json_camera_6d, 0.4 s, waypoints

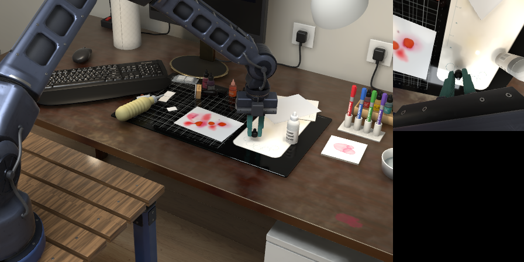R 169 2 1618, 0 84 54, 100 2 -3, 18. Camera 1658, 1 -84 -54
{"arm": {"position": [0.169, 0.002, 1.618], "rotation": [0.037, -0.536, 0.843, 0.999, 0.022, -0.030], "gripper": 0.018}}

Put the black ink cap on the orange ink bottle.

{"arm": {"position": [0.160, -0.079, 1.614], "rotation": [-0.717, -0.379, 0.585, 0.697, -0.378, 0.609], "gripper": 0.000}}
